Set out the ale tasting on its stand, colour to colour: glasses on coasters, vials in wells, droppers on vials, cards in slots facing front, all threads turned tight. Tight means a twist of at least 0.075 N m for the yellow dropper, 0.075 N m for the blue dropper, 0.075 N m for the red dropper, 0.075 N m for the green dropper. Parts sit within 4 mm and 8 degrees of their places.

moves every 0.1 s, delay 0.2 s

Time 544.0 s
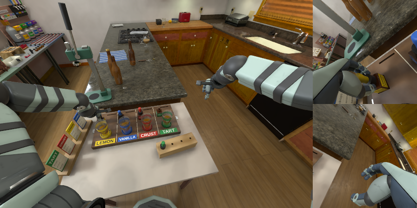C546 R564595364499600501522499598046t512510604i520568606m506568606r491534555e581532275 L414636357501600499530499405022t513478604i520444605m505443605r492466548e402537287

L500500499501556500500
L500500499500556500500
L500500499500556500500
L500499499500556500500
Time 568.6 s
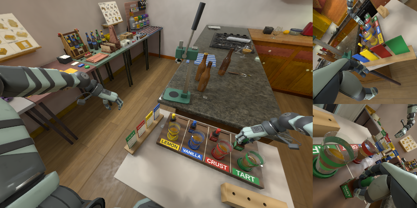C546 R610636317500600500406500533022t513521604i520556605m506556605r491536547e616550251 L443611353499600500401499488037t513485604i520436605m505436605r491466555e412529291

R500500499500556500500
R500500499500556500500
R500500499500556499500
R500500499500556499500
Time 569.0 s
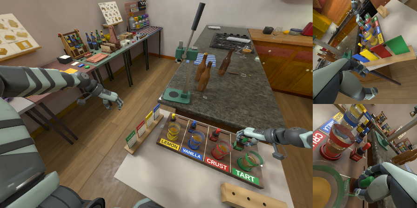C545 R610636317499600500459500591022t513521604i520556605m506556605r491536547e622551234 L443611353499600500401499488037t513485604i520436605m505436605r491466555e412529291

R500500499500554499500e491489522
R500500500500551499500
R500500500500549499500e476483551
R500500499501549499500
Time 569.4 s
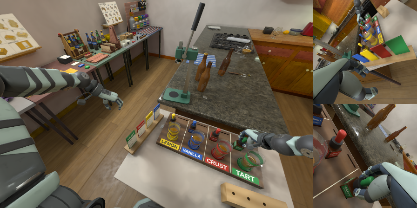C545 R610636317499600500535500594022t513521604i520556605m506556605r491536547e618547241 L443611353499600500401499488037t513485604i520436605m505436605r491466555e412529291

R500500499501549500500t501512497i499493498m499495499
R500500499500550500500t500509498i500495499m499497499
R500500499500553500500t500502500i500499500m500499500e453499553
R500500499500554500500t501500500i500501500m501500500e447498549
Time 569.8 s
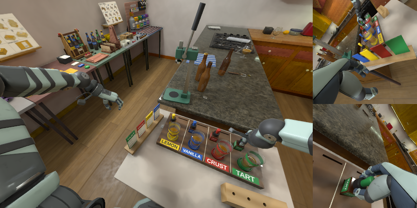C546 R611636317500600501582500557022t514521604i520556605m506556605r491536547e609543258 L444611353499600500401499488037t513485604i520436605m505436605r491466555e413529291

R500500499500550500500t501500500m501501500e448499540
R500500499500540499500t501500500i500501500e456502529
R500500499500526499500t500499500i500501500m500501500e471504518
R500499498500514500500t500496500i500504500m500503500
